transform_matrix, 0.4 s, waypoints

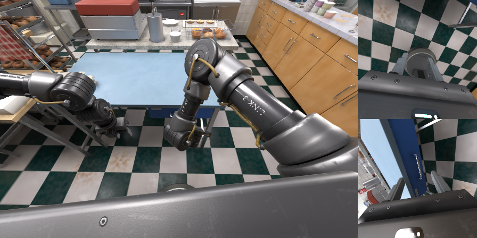R 486 -95 870, 73 -7 -68, -67 8 -73, 70. L 417 227 917, 9 -8 -99, 0 -100 9, 50. Base. Head -6 54. Camera 123 -7 1423, 58 -6 -81, -10 -100 0
right matrix: -0.106 -0.674 0.731 0.486 -0.994 0.076 -0.073 -0.095 -0.006 -0.735 -0.678 0.870; gripper: 0.070
left matrix: 0.996 0.000 0.085 0.417 0.007 -0.996 -0.085 0.227 0.085 0.085 -0.993 0.917; gripper: 0.050
base: 0.000 0.000 0.000
head: -0.099 0.948

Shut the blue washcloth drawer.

done
